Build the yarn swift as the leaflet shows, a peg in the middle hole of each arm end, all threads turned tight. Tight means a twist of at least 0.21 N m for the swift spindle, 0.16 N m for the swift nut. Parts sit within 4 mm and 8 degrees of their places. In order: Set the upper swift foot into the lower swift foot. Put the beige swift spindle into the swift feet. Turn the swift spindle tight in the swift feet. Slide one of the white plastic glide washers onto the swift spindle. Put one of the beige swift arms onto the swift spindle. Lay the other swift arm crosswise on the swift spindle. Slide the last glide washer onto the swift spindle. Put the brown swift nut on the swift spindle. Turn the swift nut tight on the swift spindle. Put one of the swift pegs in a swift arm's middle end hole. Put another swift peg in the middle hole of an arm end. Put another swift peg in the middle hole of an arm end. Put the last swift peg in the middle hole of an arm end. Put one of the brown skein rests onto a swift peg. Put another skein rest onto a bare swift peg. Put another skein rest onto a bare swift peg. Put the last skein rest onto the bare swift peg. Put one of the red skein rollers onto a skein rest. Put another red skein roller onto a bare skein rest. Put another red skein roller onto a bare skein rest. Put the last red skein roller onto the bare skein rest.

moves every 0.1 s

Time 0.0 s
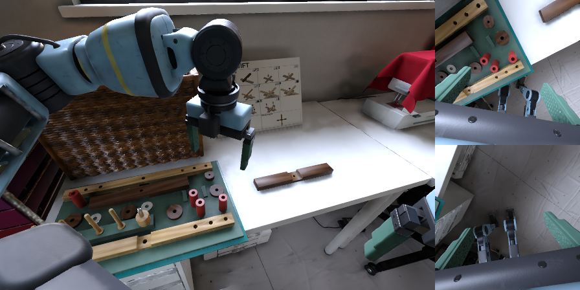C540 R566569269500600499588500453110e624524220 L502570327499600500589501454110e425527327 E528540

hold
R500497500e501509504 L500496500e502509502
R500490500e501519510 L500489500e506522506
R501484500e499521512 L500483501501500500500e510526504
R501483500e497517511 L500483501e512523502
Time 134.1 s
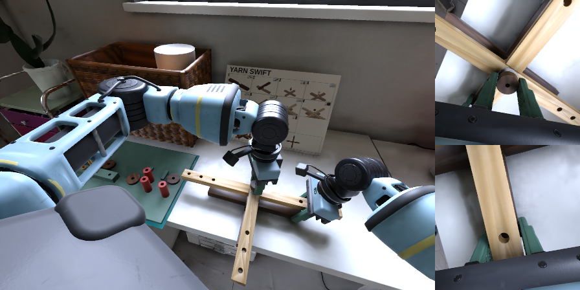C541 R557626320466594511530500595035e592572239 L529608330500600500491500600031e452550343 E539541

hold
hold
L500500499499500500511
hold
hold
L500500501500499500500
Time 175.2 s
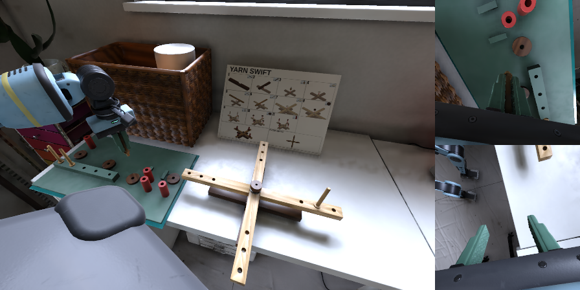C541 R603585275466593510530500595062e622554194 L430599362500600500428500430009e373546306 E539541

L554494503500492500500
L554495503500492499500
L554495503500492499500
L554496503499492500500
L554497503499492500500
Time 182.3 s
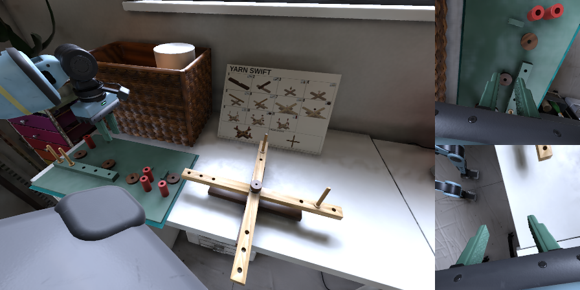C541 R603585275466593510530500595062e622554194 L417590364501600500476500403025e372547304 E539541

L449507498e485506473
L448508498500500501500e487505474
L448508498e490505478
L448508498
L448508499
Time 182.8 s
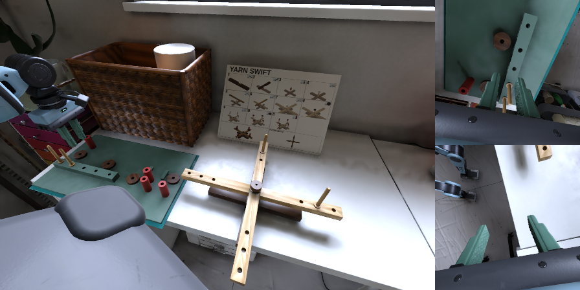C541 R603585275466593511530500595062e622554194 L389594363501600500476500403025e365550291 E539541

L452507498
L460506498
L473504499e498502493
L489502500e500504498
hold
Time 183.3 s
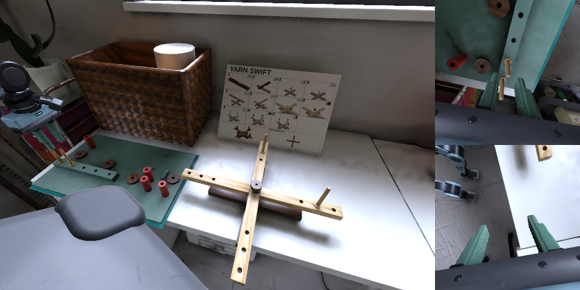C541 R603585275466593511530500595062e622554194 L374597363501600500476500403025e364551286 E539541

hold
hold
L501511500
L501521499
L501526499
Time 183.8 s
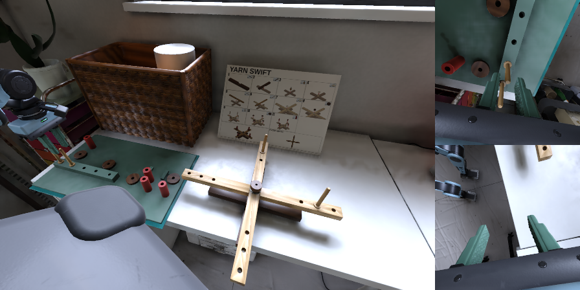C541 R603586275466593510530500595062e622554194 L374603363500600500476500403025e364551286 E539541

L501526500
L500526500
L500525499e500504499
L500520499e501506501
L500513500
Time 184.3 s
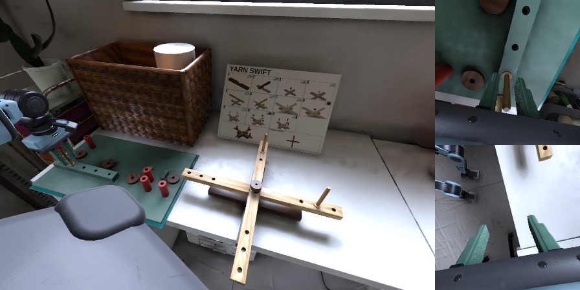C541 R603586275466593511530500595062e622555194 L374616363500600500476500403025e364554286 E539541

L500506501
hold
L500500500
hold
L500500500500500500475
hold
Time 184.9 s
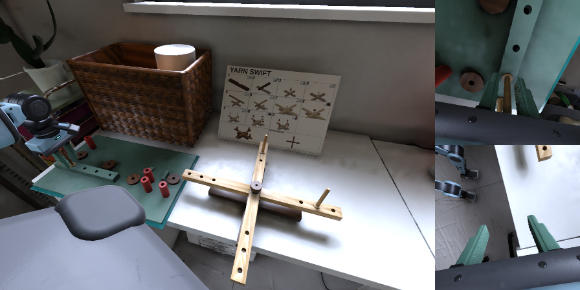C541 R603586275466593511530500595062e622554194 L374617363500600500476500403019e364554286 E539541

hold
hold
L500498500
L500490500
L501480500
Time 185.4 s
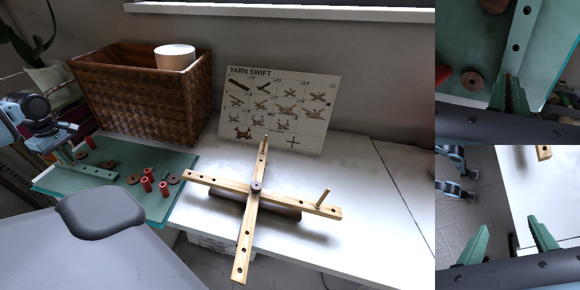C541 R603586275466593510530500595062e622554194 L374615363500600500476500403009e364553286 E539541

L510475500
L521475500
L536482500e502500506
L548490499e504500512
L554493498e505499514
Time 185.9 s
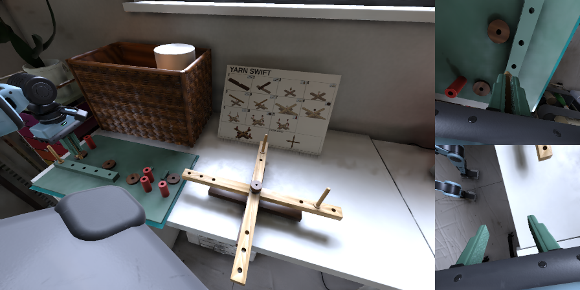C541 R603586275466593510530501595062e622554194 L389604362500600500476500403009e364551288 E539541

L554493496e506498516
L554493494e507496518
L554494493e509497520
L554493491
L553493489
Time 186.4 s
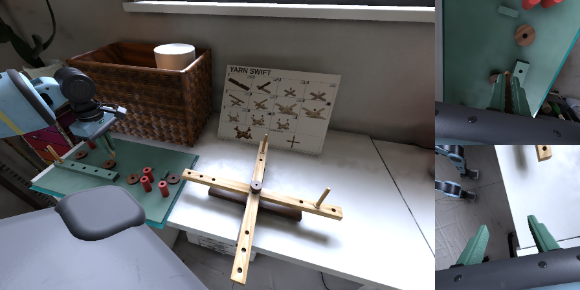C541 R603585275466593511530500595062e622554194 L419600359499600500476500403009e369549299 E539541

L552494487
L551495485
L551495483
L551495481
L549496478499500499500
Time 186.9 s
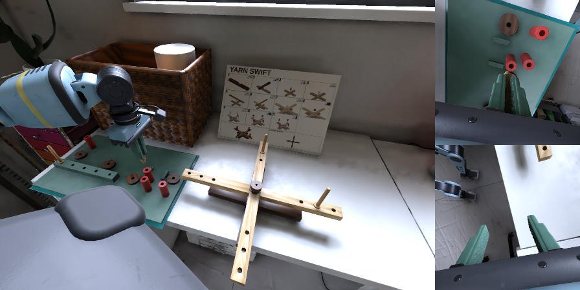C541 R603586275466593510530500595062e622554194 L447597350499600500476500403009e379545314 E539541

L549497476
L547498475
L546499473e531492528
L545499470e535490527
Re500501500 L545500468e539490526
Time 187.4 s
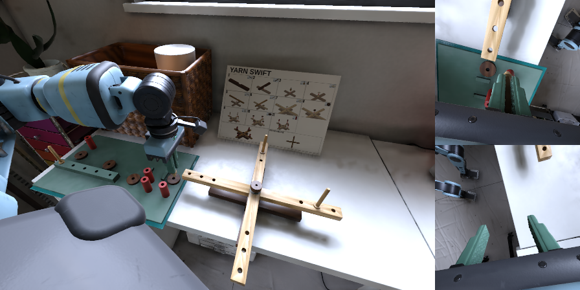C541 R603586275466593511530500595062e622554194 L473596336499600500476500403009e396542329 E539541

L543501467e542492525
L541501466e546492522
L540501464499500499500e549493519
L539502462e551493516
L537502461e554494512
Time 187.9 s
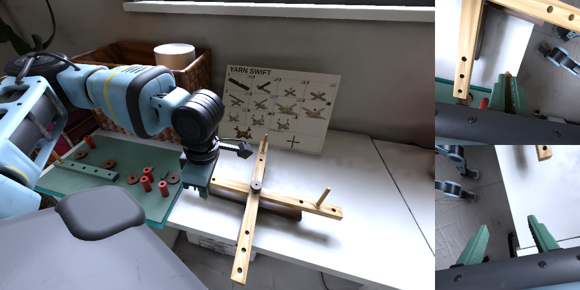C541 R603586275466593510530500595062e622554194 L496597316500600500476500403009e423537341 E539541

L535502460e556494509
L534503458
L533503459
L528503464
L522502470
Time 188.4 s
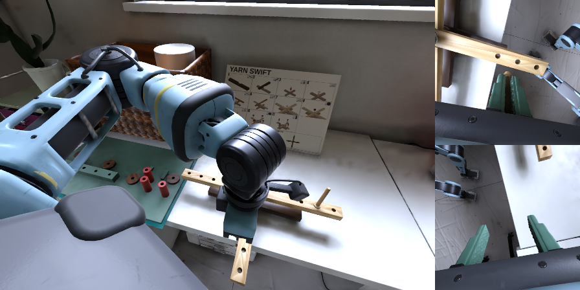C541 R603585275466593510530500595062e622554194 L514598294500600501476500403009e454535342 E539541

L511501483
L503500495
hold
hold
L499507502
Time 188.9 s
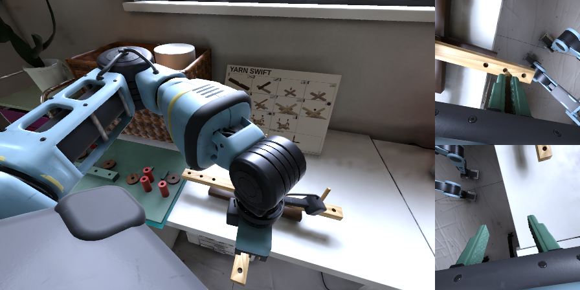C541 R603585275466593510530500595062e622554194 L517598290500600500476500403009e459535341 E539541

L497513504e496503501
L498511503e496503502
L499507501e500503500
L500506500
L500506500
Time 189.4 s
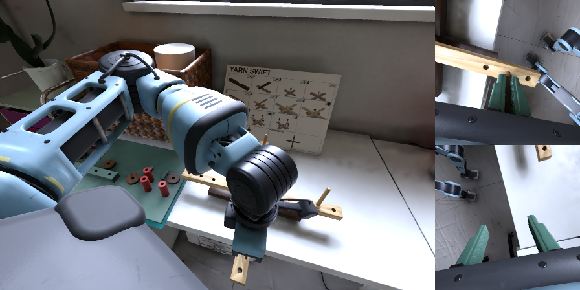C541 R603585275466593511530500595062e622554194 L517604291500600500476500403009e459537342 E539541

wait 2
L500500500
hold
L500501500
L500503500
L500505500
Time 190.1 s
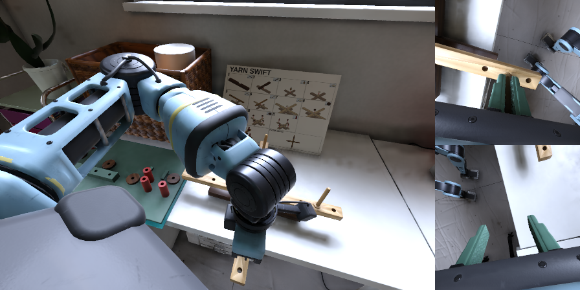C541 R603585275466593510530500595062e622554194 L517605291500600500476500403009e459539342 E539541

L500506500
L500505500
L500503500
hold
hold
hold
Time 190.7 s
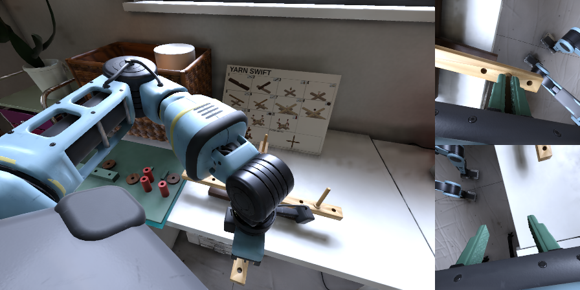C541 R603585275466593510530500595062e622554194 L517607291500600500476500403009e459540342 E539541

L500500500500500500517
hold
hold
hold
L500492500
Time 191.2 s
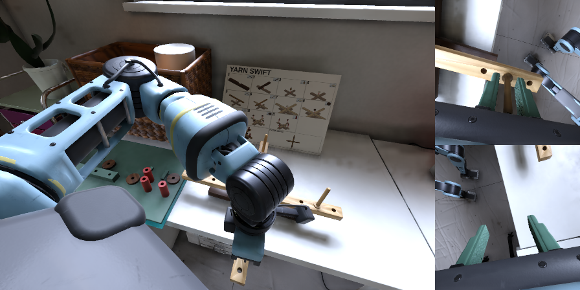C541 R603585275466593510530500595062e622554194 L516607291500600500476500403026e459540342 E539541

L500478500
L500466501
L500460502
L493465511
L482477525e465489502
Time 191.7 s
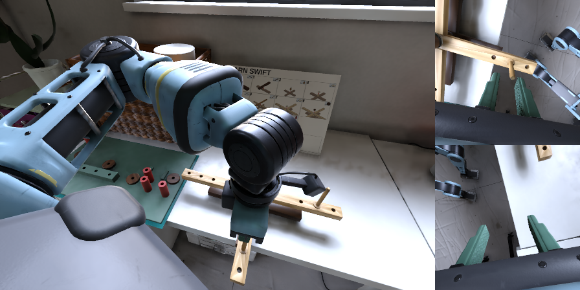C541 R603586275466593511530500595062e621554194 L514589294500600500476500403026e454531342 E539541

L473489536e450498503
L468495540e446504500
L467497541e444507497
L466498540e445508493
L465499539e449507489
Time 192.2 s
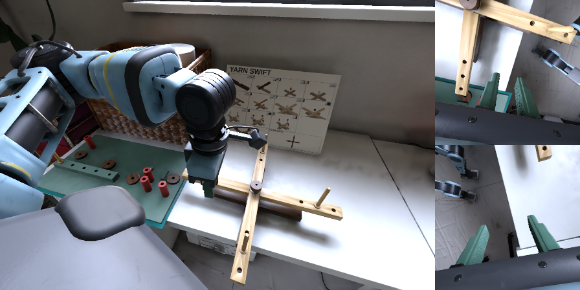C541 R603586275466593511530500595062e622554194 L496586316500600499476499403026e425533341 E539541

L464498538
L463498536
L461499535501500501500
L460499534
L458499532
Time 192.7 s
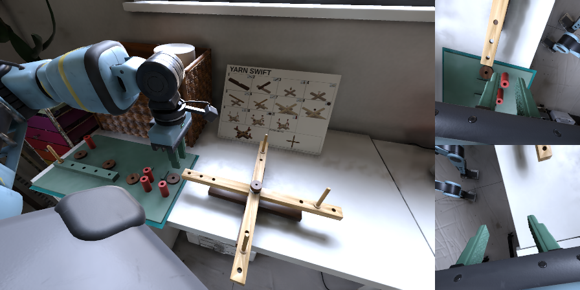C541 R603585275466593511530500595062e622554194 L475585336500600499476499403026e400538331 E539541

L457500531501500500500
L456501529
L456501527
L455502526
L453503524
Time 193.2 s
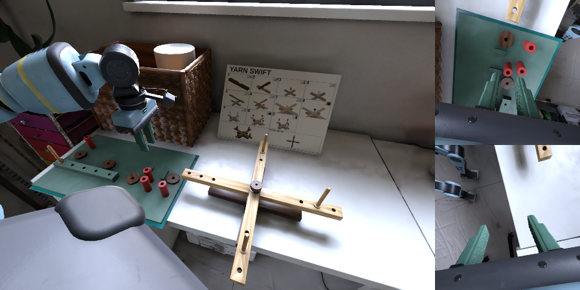C541 R603585275466593511530500595062e622554194 L450586351501600499476499403026e382544318 E539541

L452503522
Re500500499 L451503520501500501500e482509477
L451504518e484510478
L451504516e486508479
L450505514e487506479
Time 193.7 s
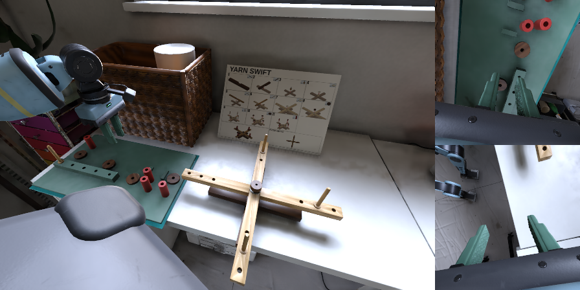C541 R603585275466593511530500595062e622554194 L423588361500600500476500403026e372548305 E539541

L449505512e489505481
L448506510e490506481
L448507509e492505484
L449507507e493504485
L448507505e494503487
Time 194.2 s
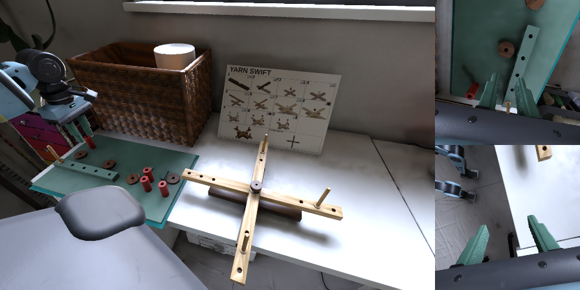C541 R603585275466593511530500595062e622554194 L394592366501600500475500403026e367551295 E539541

L447507504e495503488
L447507502
L448507500
L452506499500500502500
L460505499
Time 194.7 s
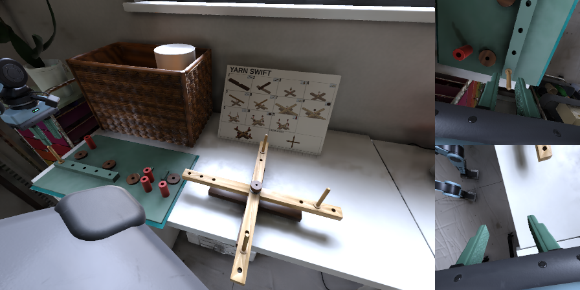C541 R603586275466593511530500595062e622554194 L367596366500600499475499403026e365551290 E539541

L473504499
L488502499
L498500500
hold
hold
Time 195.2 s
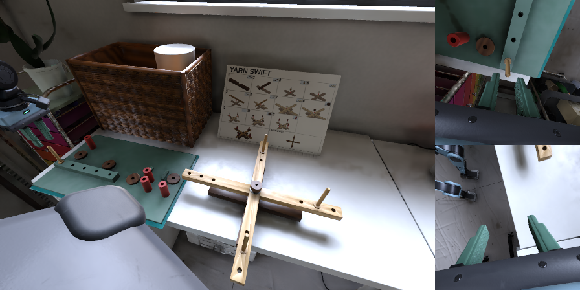C541 R603586275466593510530500595062e622554194 L362597366500600500475500403026e365551289 E539541

L501510500e500505498
L502521500e500506497
L501526499e500507498
L501526500
L500527500
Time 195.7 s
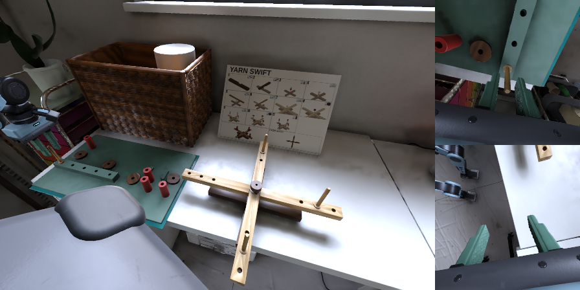C541 R603586275466593511530500595062e622554194 L362609366499600500476499403026e365553288 E539541

L500525500
L500520500
L500514500
L501507500
hold
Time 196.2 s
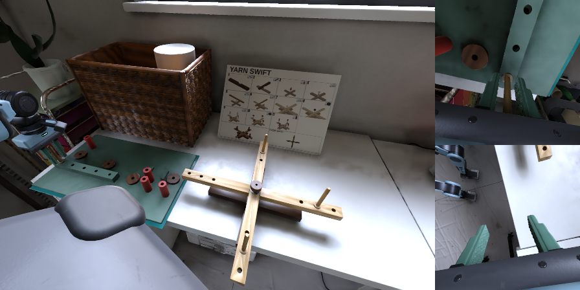C541 R603586275466593510530500595062e622554194 L362617366499600500476499403026e365554289 E539541

hold
hold
L499500500500500499475
hold
hold
hold
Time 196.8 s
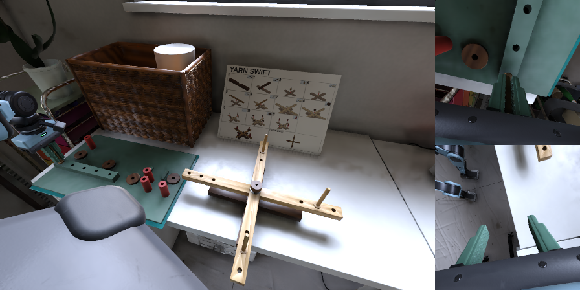C541 R603586275466593511530500595062e622554194 L362617366500600500476500403009e365554289 E539541

L501494500
L500484500
L505476499500499500500
L513474498500497500500e499500497
L526477496500494501500
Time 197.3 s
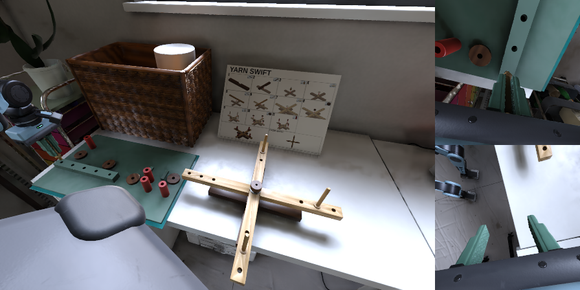C541 R603586275466593510530500595062e622554194 L365608366500600500478500403009e364553287 E539541

L541484493500490500500
L550489491500488499500
L553492491500487499500e501502502
L553492492500487499500e503502508
L554492491499487499500e504501511
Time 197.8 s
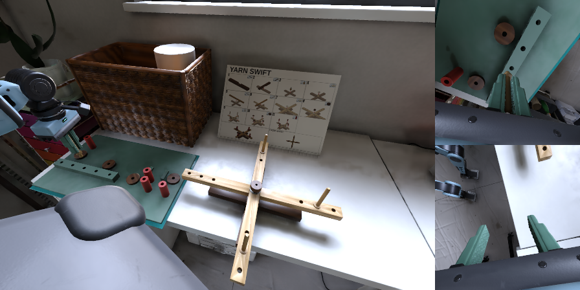C541 R603586275466593510530500595062e622554194 L391601361499600501499501400009e364553288 E539541

L554493491499487499500
L554493491499488499500
L553494491499488499500
L554495491500487499500
L554496491500487499500e514496526
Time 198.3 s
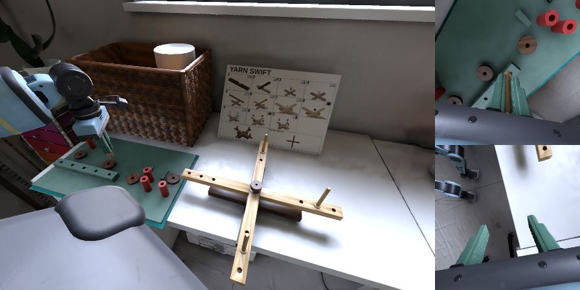C541 R603585275466593510530500595062e622554194 L420597356500600500523500403009e369550298 E539541

L553497491500487500500
L553498491500487500500
L553500490499487499500
L553500491499487499500
L553502491500487499500
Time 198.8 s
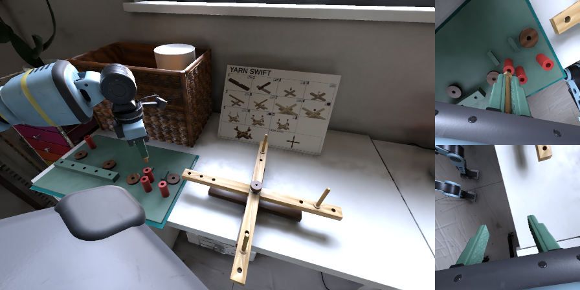C541 R603586275466593510530500595062e622554194 L449596351499600500546500411009e381545316 E539541

L553503491500487499500
L553503491500487499500
L553503492500487499500
Re500501500 L552504492499488500500e544489528
L549504492499490500500e543488523
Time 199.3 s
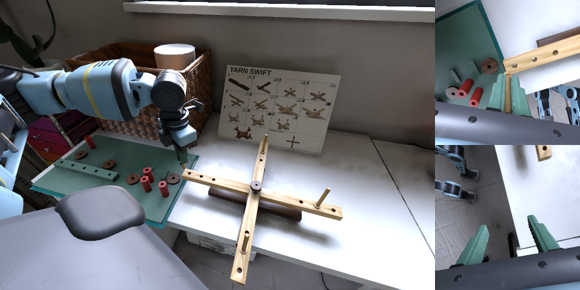C541 R603586275466593510530500595062e622554194 L479598346499600500566500425009e402540333 E539541

L541503493500492499500
L527503495500495499500
L511501498
hold
hold
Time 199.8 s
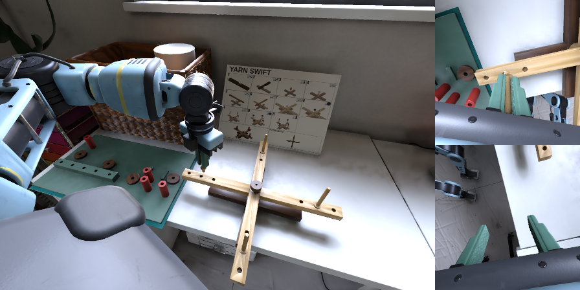C541 R603585275466593510530500595062e622554194 L491599344500600500572500431009e414538338 E539541

L500500500
L498503499
L494508497
L493509496
L496507498
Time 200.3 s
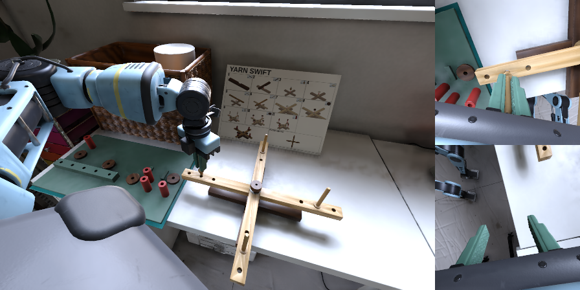C541 R603585275466593511530500595062e622554194 L489602343500600500572500431009e412539337 E539541

L499506499
L501507500
L501505500
L500502500
hold
hold
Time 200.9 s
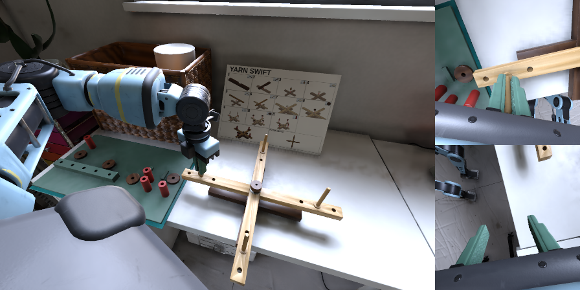C541 R603585275466593510530500595062e622554194 L489604343500600500572500431009e412540337 E539541

L500503500
L500505500
L500506500
L500506500
hold
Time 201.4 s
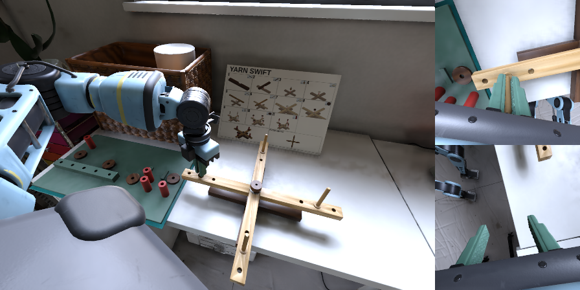C541 R603585275466593510530500595062e622554194 L489607343500600500572500431009e412541338 E539541

hold
hold
L500500500500500500540
L500500500500500500540
L500500500500500500540
